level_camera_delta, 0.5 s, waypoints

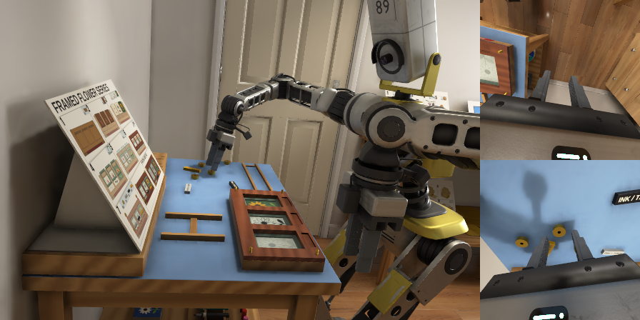R -59 367 1149, -24 97 -10, 39 0 -92, 43. L 212 282 487, 0 100 0, 11 0 -99, 36. Base. Camera 403, 3 28 96, 99 -10 0

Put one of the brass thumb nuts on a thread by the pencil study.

R499521499500500500471 L500500500 B500500500
